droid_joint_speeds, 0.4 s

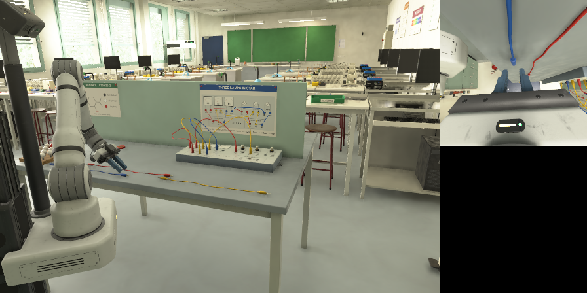R joints -89 31 115 -39 75 -28, 202 371 38, 59 -48 -64, 63 78 0, 24. Torso joints 432. Base. Camera 260 -1012 525, 27 92 -29, 96 -29 -3

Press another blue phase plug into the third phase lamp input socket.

[0.01, 0.06, 0.00, -0.01, -0.05, 0.03, 0.78, 0.000, 0.000, 0.000, 0.000]
